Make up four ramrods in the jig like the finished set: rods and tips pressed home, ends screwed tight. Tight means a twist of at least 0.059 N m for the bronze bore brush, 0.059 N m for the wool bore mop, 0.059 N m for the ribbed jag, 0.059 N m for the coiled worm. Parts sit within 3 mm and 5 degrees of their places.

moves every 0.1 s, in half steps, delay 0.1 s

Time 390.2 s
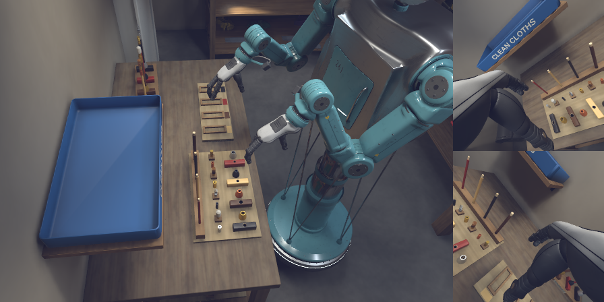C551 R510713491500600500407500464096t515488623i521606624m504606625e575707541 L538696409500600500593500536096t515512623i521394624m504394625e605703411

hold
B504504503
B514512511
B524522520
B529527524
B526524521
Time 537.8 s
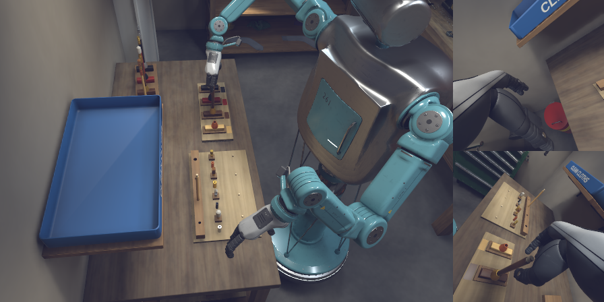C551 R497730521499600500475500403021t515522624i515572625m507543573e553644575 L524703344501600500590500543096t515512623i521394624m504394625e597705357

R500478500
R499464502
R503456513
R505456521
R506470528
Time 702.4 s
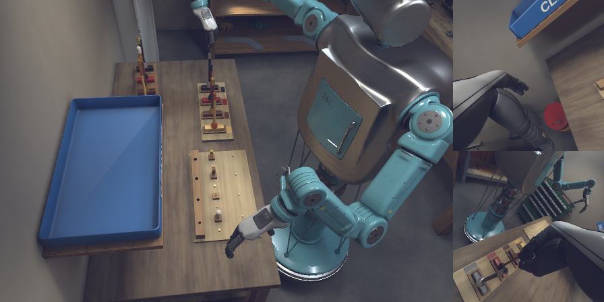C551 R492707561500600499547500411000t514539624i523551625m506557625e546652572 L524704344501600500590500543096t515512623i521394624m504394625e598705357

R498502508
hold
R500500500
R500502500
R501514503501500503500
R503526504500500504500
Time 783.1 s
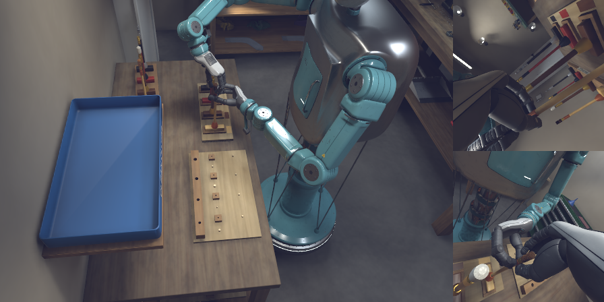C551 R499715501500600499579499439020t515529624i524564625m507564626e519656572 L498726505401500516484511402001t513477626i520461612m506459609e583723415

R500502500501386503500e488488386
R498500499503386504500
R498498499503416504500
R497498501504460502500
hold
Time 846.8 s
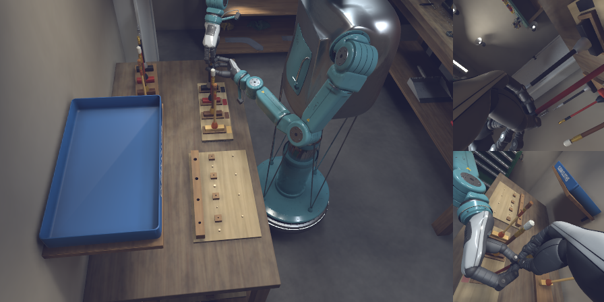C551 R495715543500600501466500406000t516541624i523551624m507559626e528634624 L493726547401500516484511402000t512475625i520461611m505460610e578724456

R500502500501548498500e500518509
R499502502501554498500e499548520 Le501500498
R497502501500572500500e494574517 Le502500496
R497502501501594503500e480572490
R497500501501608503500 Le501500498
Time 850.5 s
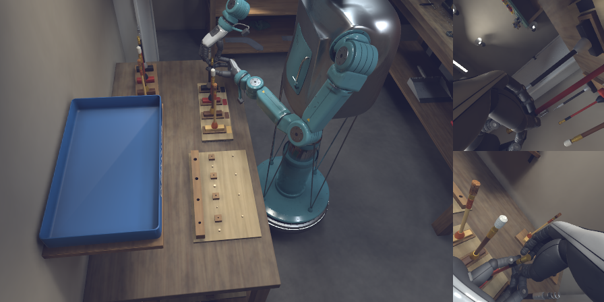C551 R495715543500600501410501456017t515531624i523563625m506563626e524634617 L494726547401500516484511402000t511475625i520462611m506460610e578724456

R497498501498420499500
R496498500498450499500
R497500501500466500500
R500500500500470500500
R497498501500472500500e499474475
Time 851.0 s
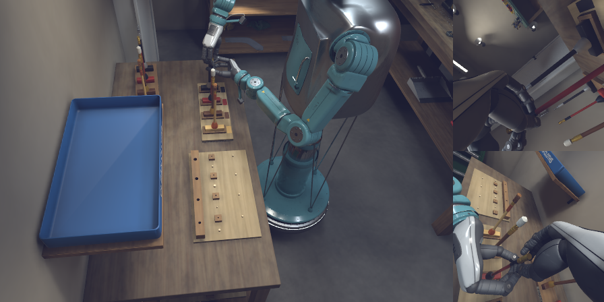C551 R495715543500600500449501414017t515531624i523563625m506563626e528625619 L494726547401500516484511402000t511475625i520462611m506460610e578724456

R496498498499472502500
R498502499500472500500
R499502502500470500500
R500500500500454500500e496590543
R500500500500436500500e492610529
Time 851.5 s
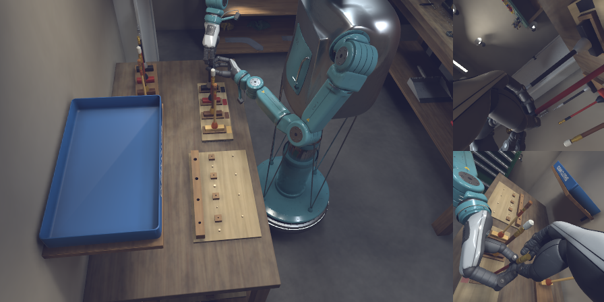C551 R495715543500600500474500403017t515531624i523563625m506563626e528630621 L494726547401500516484511402000t511475625i520462611m506460610e578724456

R498500504500424500500
R498500504500408500500
R501498498500394500500
R501500498500388500500
R498500499500386500500e461514404
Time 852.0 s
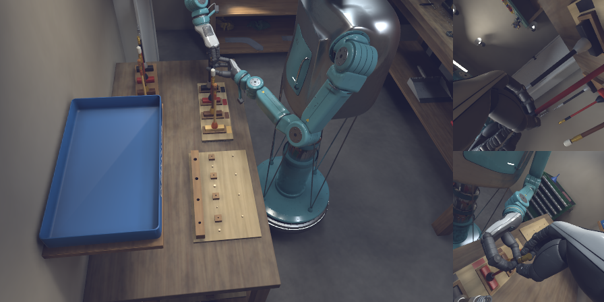C551 R495715543500600500553500415017t515531624i523563625m506563626e522651618 L494726547401500516484511402000t511475625i520462611m506460610e577724455

R498502499500386500500
R499500497501386503500e472496394
R500502500501386503500e481488401
R498500499503392504500
R497500501504428502500
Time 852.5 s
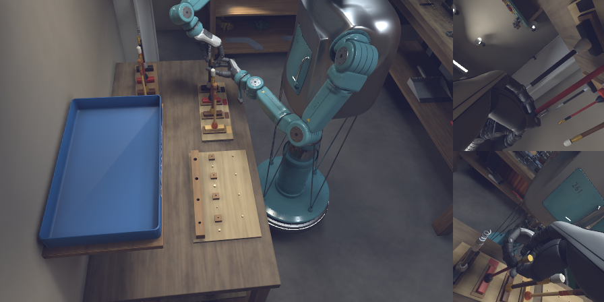C551 R495715543501600499600499503017t515531624i523563625m506563626e514653593 L494726547401500516484511402000t511475625i520462611m506460610e578724456

hold
hold
hold
Rt500502500i500498500m500497500
Rt500505500i500496500m500494500
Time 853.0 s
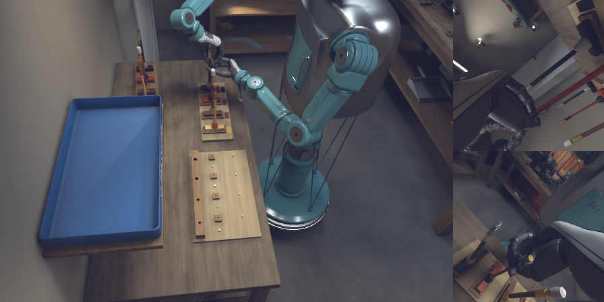C551 R494715543501600500597499524017t515531624i523563625m506563626e513653586 L494726547401500516484511402000t511475625i520462611m506460610e578724456

Ri500495500
Rt500505500i500495500m500499499
Rt500504500i500495500
R500500500t500504500i500495500
Rt500505500i500495500
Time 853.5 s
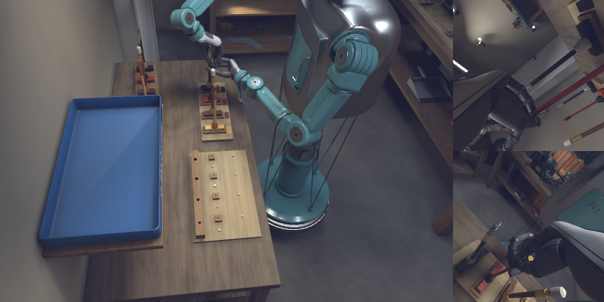C551 R494715543500600500597500524006t515537625i523556626m506560625e513652586 L494726547401500516484511402000t511475625i520462611m506460610e578724456

Rt500501500i500499500
Rt500505498i500499499m500497499
Rt500509496i499497498m500494498
R500500500500504500500t501511496i499496498
R500500500500540500500e503498526
R500500500499584502500m500493497
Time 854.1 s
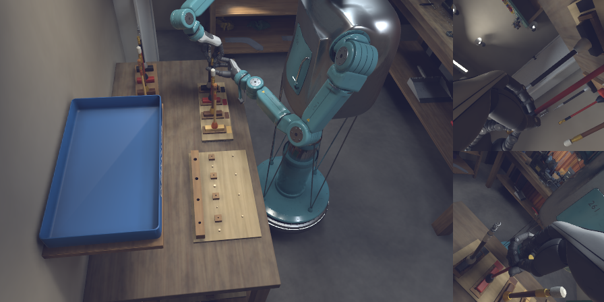C551 R494715543500600500597500523001t516540624i523552624m506560625e513653586 L494726547401500516484511402000t511474625i520462611m506460610e578724456

R501500503500608500500t500509497e512498587
R501500503500614500500
R500500500500614500500
R500500500498612499500e536490601
R500498500497612501500
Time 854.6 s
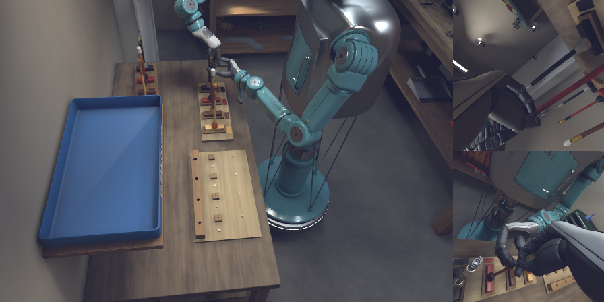C551 R495715543500600501577501437000t516540624i523551624m507560625e517652608 L494726547401500516484511402000t512475625i520462611m506460610e578724456

R500498500499612502500e545466583
R500498500499598502500
R498500499499582502500e526452533
R498500499499574502500e517432506
R497498501499564502500e511418487
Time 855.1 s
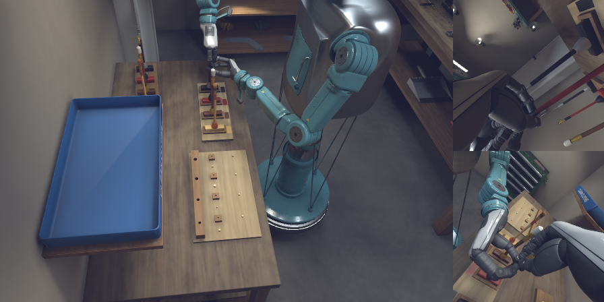C551 R495715543500600501496501400000t516541624i523551624m507560625e527643625 L493726547401500516484511402000t512475625i520462611m505460610e577724456

R499498502499554502500e505438480
R500500500500548500500e504474493
R498500499500548500500e502514510
R497500501500552500500e501542521
R497500501501572503500e493572519
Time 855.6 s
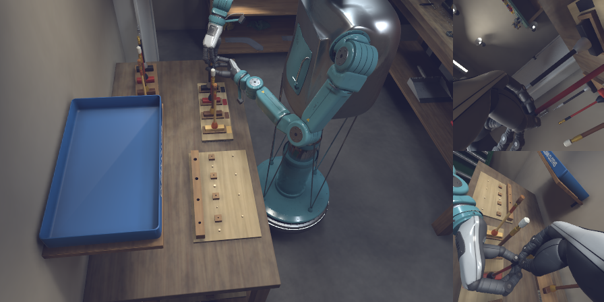C551 R496715543501600500447501415000t516540624i523551624m507560625e528633624 L493726547401500516484511402000t512475625i520462611m505460610e578724456

R497500501501594503500
R495500502501610503500
R494500499501614503500
R496498500501614503500e453512407
R496500503502614501500
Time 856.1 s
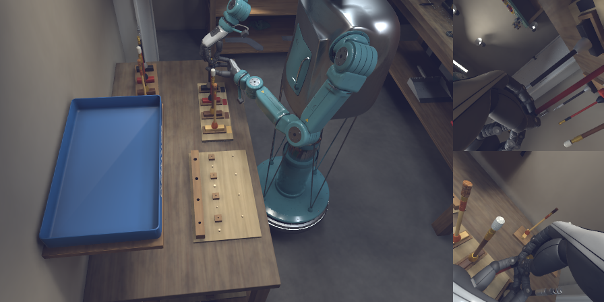C551 R495715542501600499401501484000t516540624i523551624m507560625e522646617 L493726547401500516484511402000t511475625i520461611m505459611e577724455

R496500503504614502500e466516402
R497500501504612500500e475500402
R499500502503612499500i500499500m499493497e486466399
R499500502503608499500e495454412
R499498502502572501500
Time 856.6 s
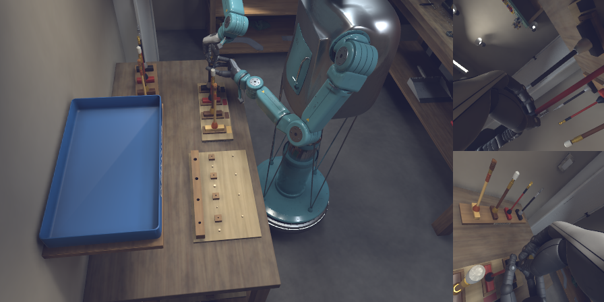C551 R495715542500600499436501577000t516539624i523550624m506559625e514645592 L494726547401500516484511402000t511474625i520461611m505459611e577724456

R501500503502530501500
R500500504
hold
hold
Rt499506498i500500499m500497499
Rt500501500i500500499m500499500
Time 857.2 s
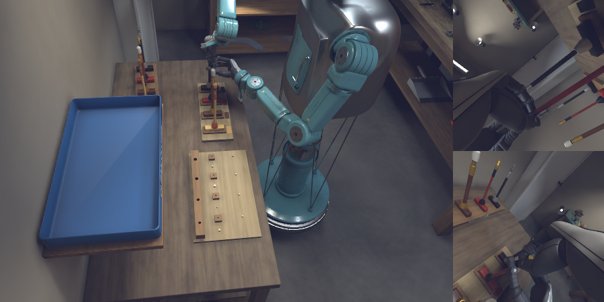C551 R495715542499600499464501593000t516539624i523551624m506558625e514643585 L494726547401500516484511402000t511474625i520462611m505459610e578724456

R499498502t500499500i500501500m500501500
Rt500499500i500502501m500502500
Rt500499500i500503501m500503500
Rt500499499i500503500m500503500
Rt500495499i500508500m500505500
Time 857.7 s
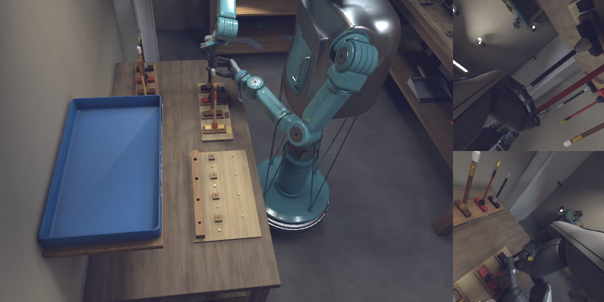C551 R495715542500600500464500593006t516535625i523552624m506560625e514642585 L494726547401500516484511402000t511474625i520462611m505459610e578724456

Rt500495499i501509501m500503500
Rt499495499m500501500
Rt499498500m500499500
R500500500500478500500t500500501
R500500500500436500500i500501500e505476530
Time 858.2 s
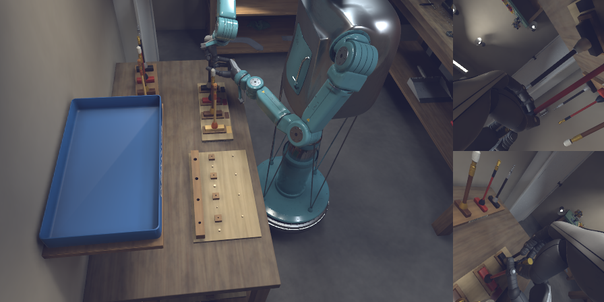C551 R495715542500600500462500593019t515529624i524562625m506564625e514642586 L494726547401500516484511402000t511473625i520462611m505460610e578724456

R502500501500402500500t500501500
R504500502500388500500
R502500501500388500500e520476584
R502500501500388500500
R502500501500388500500t499502500e536486598
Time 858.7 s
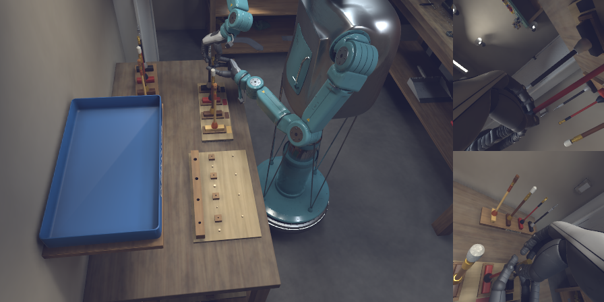C551 R495715543500600500407500536019t516529624i524563625m506563625e517636600 L494726547401500516484511402000t511472624i520462611m505460610e578724456

R501500503498388499500
R499500502499390497500e543486580
R499500502499396497500
R497500501498408499500e524462519
R496498500497434501500t500499500
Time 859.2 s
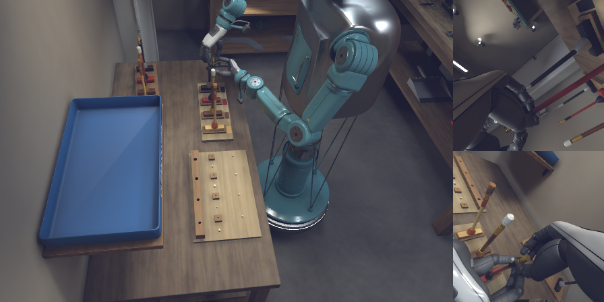C551 R496715543501600501421501439017t515531624i524563625m506563625e527632621 L494726547401500516484511402000t511471624i520462611m505460610e578724456

R496498500497458501500
R500500500500470500500
R499500502500472500500e500468473
R497498501500472500500
R496500498500472500500
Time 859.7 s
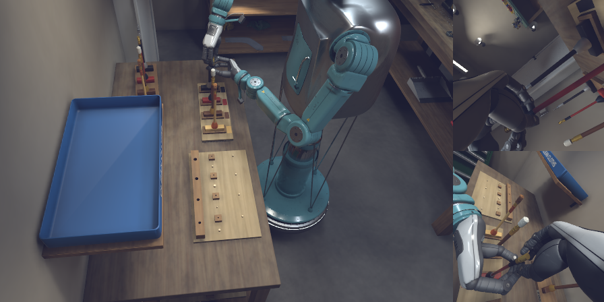C551 R495715543500600500456500410018t515530624i524563625m506563625e528622616 L494726547401500516484511402000t511471624i520462611m505460610e578724456

R501502498500470500500
R502502501500460500500e496590547
R499500502500442500500e493602537
R498500504500428500500
R499500502500416500500
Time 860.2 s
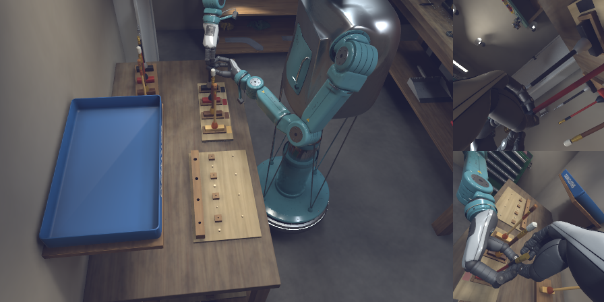C551 R495715543500600501487501401018t515530624i524563625m506563625e527639624 L494726547401500516484511402000t511471624i520462611m505460610e577724455

R498500499499400502500
R498500499499390502500e457536425
R500500500500386500500
R500500500500386500500e462510398
R500500500502388501500
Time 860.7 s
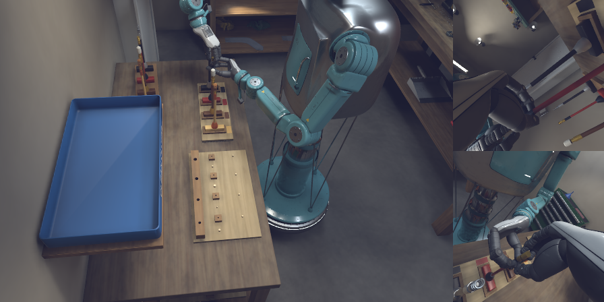C551 R495715543500600500571500430018t515530624i524564625m506563625e518652611 L494726547401500516484511402000t511471624i520462611m505460610e577724455

R500500500502388501500e479498400
R500502500502386501500
R497500501502412501500
R497500501504456502500
hold
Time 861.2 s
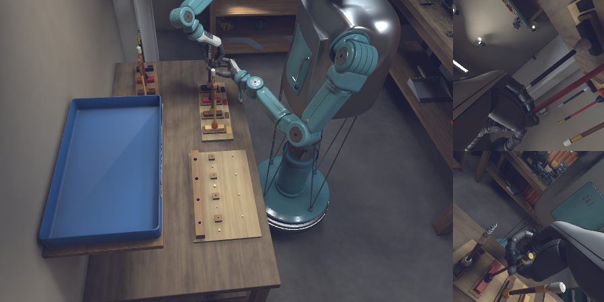C551 R495715542501600499598499519018t515530624i524563625m506563625e513653587 L494726547401500516484511402000t511471624i520462611m505460610e577724456

hold
hold
Rt500505500i500495500
hold
Rt500505500i500495500
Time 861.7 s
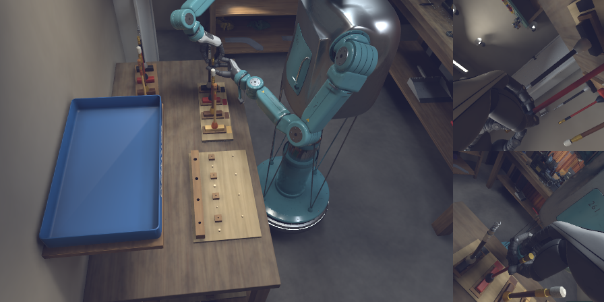C551 R494715543500600500597500524015t515532625i524561625m506564625e513653586 L494726547401500516484511402000t511471624i520462611m505460610e577724456

Rt500505500i500495500
Rt500505500i500495500
Rt500505500i500495500
Rt500505500i500494500
Rt500501499i499499499
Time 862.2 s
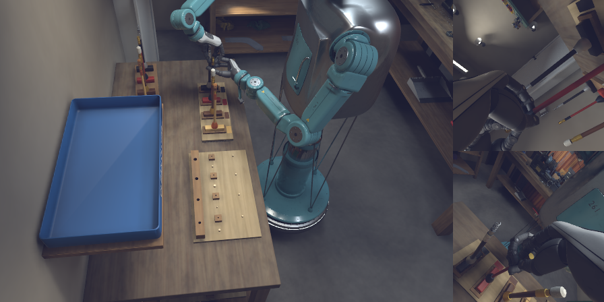C551 R494715543500600501597500524003t515540625i525553626m506564625e513653586 L494726547401500516484511402000t511471624i520462611m505460610e577724456

R500500500499524502500t501505498i498497498m500497499e501496516
R502502501499568502500t501509496i498497497m500494498
R501500503500600500500t501507497i499498499m500495498e511500580
R501500503498612499500t501508497i500498499m500494498
R500500500498614499500t501508497i500497499e524494599
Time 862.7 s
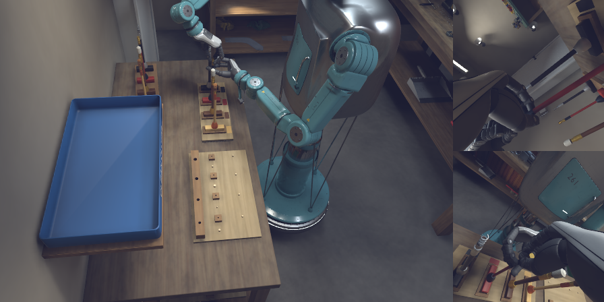C551 R495715543499600501596501472000t515543623i523551624m506563625e514653595 L494726547401500516484511402000t511471624i520462611m506460610e578724456

R501500498498614499500t501510496i499496498m500493497
R500498500500612500500t501511496m500492497e541482597
R500498500499612502500
R498498499497604501500i499496499e540462567
R499498497497588501500
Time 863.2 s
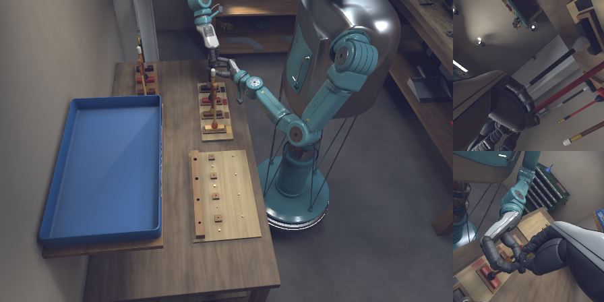C551 R495715543500600501524501403000t515544623i523550624m507563625e523649620 L493726546401500516484511402000t511472625i520462611m506460610e577724456

R496500498499576502500
R495500497499568502500e511436496
R496498500499560502500e506440487
R497498501500552500500e504470493
R496500498502550501500e502508505 Le503504499
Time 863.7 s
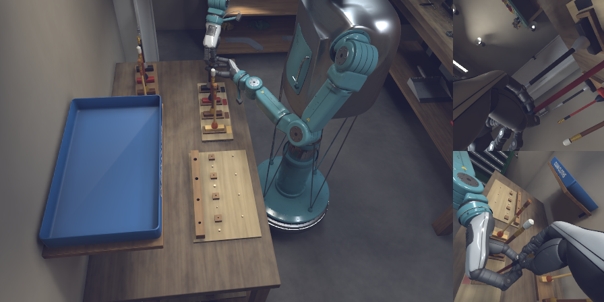C551 R496715543501600500461500408000t516543623i523550624m507562625e528635625 L493726546401500516484511402000t511472625i520462611m505460611e577724456

R494500499502554501500e498540513
R494500499501570503500t501513495m499492497e496566513 Le503502499
R493500501503590504500
R490498502503606504500
R488498501503612504500
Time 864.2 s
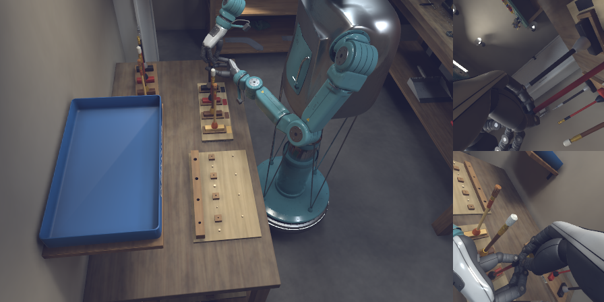C551 R496715543502600500413502450000t516543623i523549624m506561625e527644626 L493726547401500516484511402000t511472625i520462611m505460611e577724456

R490498502503614504500i499497499m500495498
R492498503503616504500t500513495e455510397
R492500503503616504500t499514494e462504393 Le504502497
R492500503504614502500e473484393
R494500504504614500500i500499499e484460394
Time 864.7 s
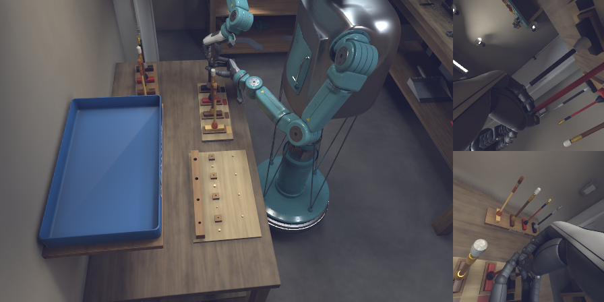C551 R496715542501600498413502549000t514541624i522547623m506560624e516648603 L493726547401500516484511402000t511471624i520462612m505459612e577724456

R494498504506614501500t503515494e493462407 Le504500497
R494498504505582503500i500501500
R496498504504536502500t506515494
hold
Rt508515494
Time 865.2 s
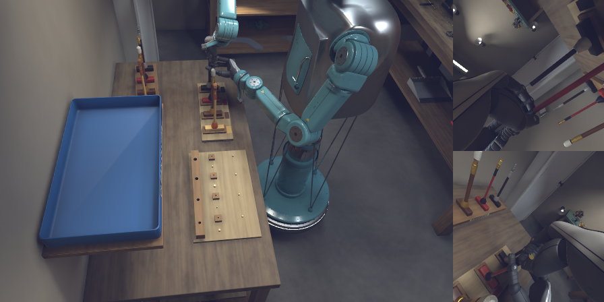C551 R495715542500600499463501593000t510541623i522547623m506560624e514643585 L493726547401500516484511402000t511471624i520462612m505459612e577724456

Rt508515495i500499500 Lt503493499i500501500m500501498
Lt506521500m500502496
R496500504502500501500t509516494 Lt509529501m500504495
R496498503 Lt509528500i500504498m500506493
Lt502519498i500506496m499509491
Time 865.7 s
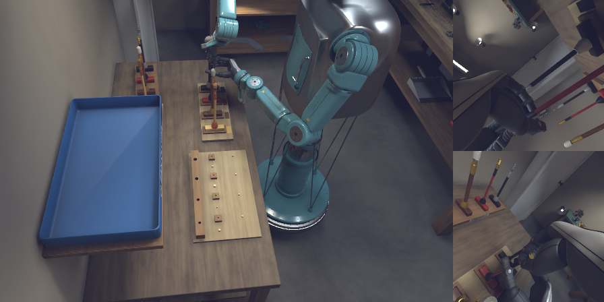C551 R495715542500600499464501593000t512542623i523548623m506560625e514643585 L494726547401500516484511402018t518492626i520460613m505457611e578724456

Lt495512498i500507494m499510490
Lt493505499i500507493
Rt509515494i499498499 Lt495500500i499506494m501509493
Li499505494m501508494
Li499504496m501507496
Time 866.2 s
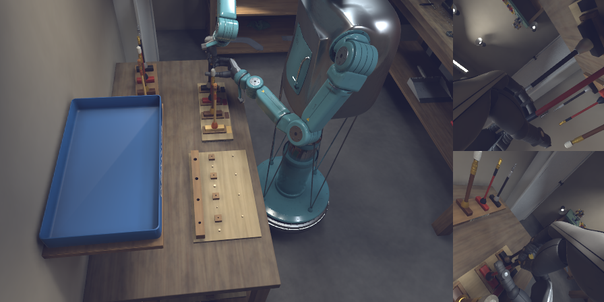C551 R495715542500600499464501593000t512541623i523548623m506560625e514643585 L494726548401500516484511402027t514505624i520463610m505461608e578724456

L499502493500498500500i499502498m502505497
Li500501501m501504497
Rt509516494 Li500499503m501502497
Li500498503m500501496
Li500498502m500501496
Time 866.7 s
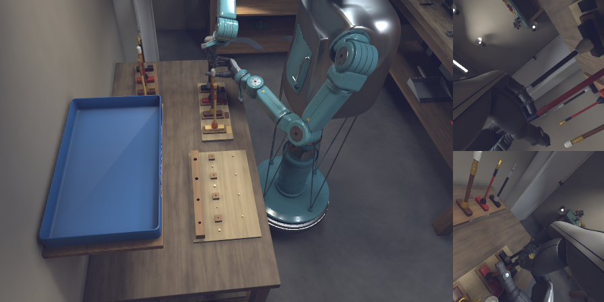C551 R495715542500600499464501593000t513542623i523548624m506560625e514643585 L494726548401500516484511402028t513504624i520462613m505460611e578724457

L499500493i500499500m500502495
Rt507512495m500496498 Li500501498m500504494
Rt503505499i500499500m500498500 Li500504496m499507493
Rt500499500i500501500m500501500 Li500505495m499509493
Rt500499500i500502500 Li499507493m499509494
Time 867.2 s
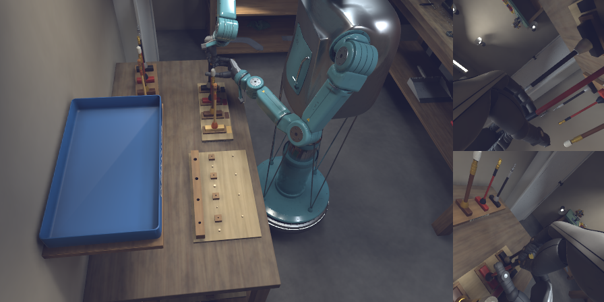C551 R495715542500600499464501593000t513541624i523548624m506560625e514643585 L494726547401500516484511402029t513504624i520461612m505458609e578724456

Rt501500499i500503500m500503499 Lm500509496
Rt502500499i501505501m500503500 Li498505496m501507497
Rt503497499i501509501m500506500 Li499503500m501505498
Rt504492500i502518502m500509501 Li500500503m501501500
Rt503492499i500518501m500506501 Li501497505m500497501
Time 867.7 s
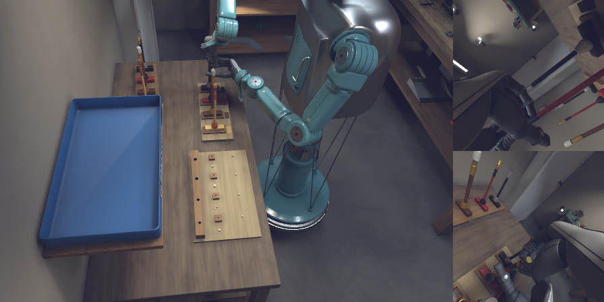C551 R495715542500600499464501593013t513532624i524555624m506566625e514643585 L494726547401500516485511402024t513504624i519466609m505464608e578724456

Rt502493499i500510501m500502500 Li501492506m500493501
R499498502500494500500i500502500m500498500 Lm499492501
R500500500500460500500t500500501m500497500e504480515 Li500498500m499497501
R500500500500418500500i500499500 L502500501i500502498m500501501
R500500500500396500500 Li500503497m500503500
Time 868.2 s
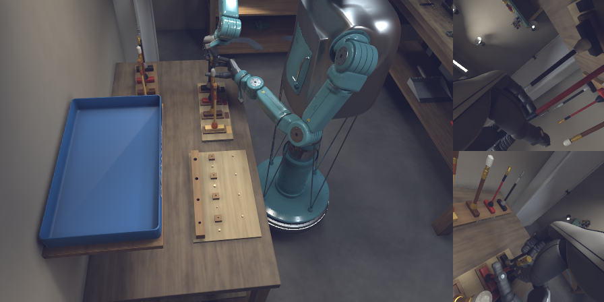C551 R495715542500600500446500584028t516525624i524567625m506568625e514641587 L494726547401500515485511402030t513504624i520459614m505457610e578724456

R500500500500392500500e516474571
R500500500500394500500 L500500500
R500500500500394500500
R500500500500392500500e535490591
R499498502500396500500
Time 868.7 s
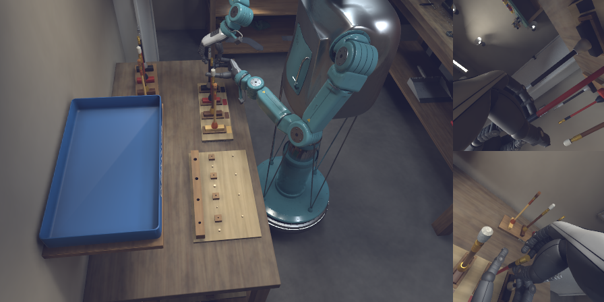C551 R495715542500600500400500500026t516526625i524567625m506567625e519636606 L494726547401500515485511402028t513504624i520462612m505460610e578724456

R499498502498432499500
hold
R498500499500496500500
hold
hold
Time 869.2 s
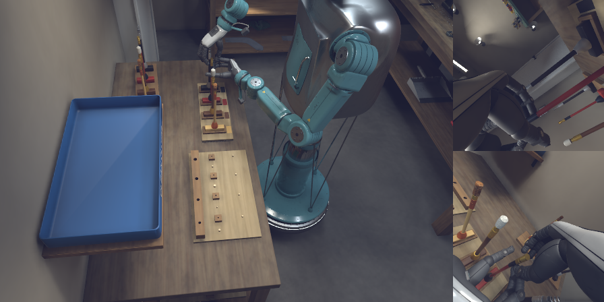C551 R495715542500600500408500460026t516526625i524567625m506567625e524635618 L494726547401500515485511402028t513504624i520462612m505460610e579724456

Lt502492500
Lt502476500
Lt499474501
Lt499477500
Lt500481499
Lt501479497
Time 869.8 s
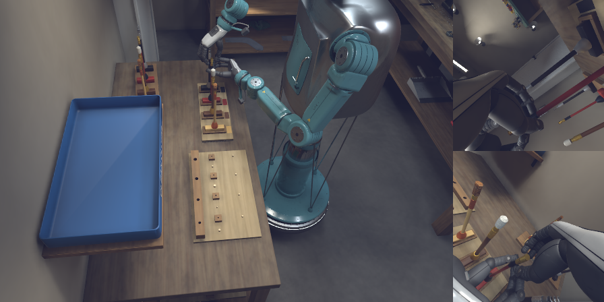C551 R495715542500600500408500460026t516526625i524567625m506567625e524635618 L494726547401500515485511402004t513479625i520462612m505460610e579724456

Lt501477496i500502499m500502499
Lt500478495i500505497m500504498
Li500509495m501507496
Li500511493m501509494
Lt500480495i500511492m501509494
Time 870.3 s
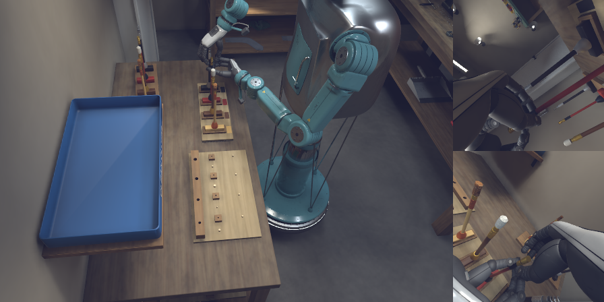C551 R495715542500600500408500460026t516526625i524567625m506567625e524635618 L494726547401500515485511402000t513473626i520459614m505457611e579724456

hold
Rt500503500i500499501m501497500
Rt500506500i500496501m501495500
R503500499i500495500m500495500
Rt499505500i500493500m500495500
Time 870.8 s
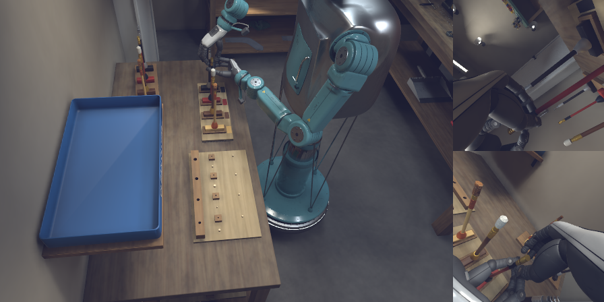C551 R495715542500600500408500460022t516529625i524566626m507565625e524635618 L494726547401500515485511402000t513475626i520460613m505459610e579724456

Rt499505500i500493500m500495500
Rt500505500i500494500m500495500
Rt500506500i500493500m500495500
Rt500501500i500493500m500495500
Ri500498499m500495500
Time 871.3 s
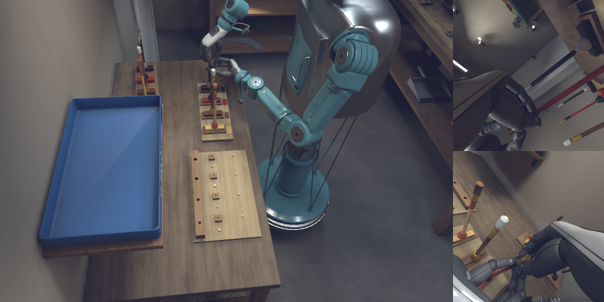C551 R495715542500600500408500460007t515535625i524557626m507557625e524635618 L494726547401500515485511402000t513475626i520460613m505459610e579724456

Rt500500499m500495500
Rt501510497i498494498m500498499
R500502500500508500500t502516495i498491497m499497497
R500502500500546500500i498491498e482502469
R500500500500584500500m499496497e468502430
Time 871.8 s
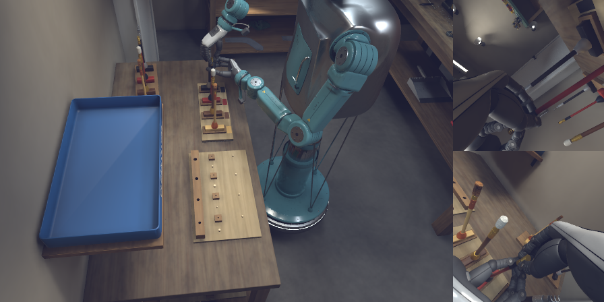C551 R495715542500600500407500462003t515536625i524554626m507554625e524635618 L494726547401500515485511402000t513475626i520460613m505459611e579724456

R499500497500604500500t502514496i497491497 Lt503479495i500502498e497500496
R499500497500608500500t503515495m500495498 Li499503496
R498500499502608501500t505516494i497491496e473518411 Lt502479495i499505495m501506495
R499500502502608501500t506516494i497491496m500494497 Li498507493
R500500500502608501500t507514495i498493497m500495497e487522428 Lt501479495i498509493
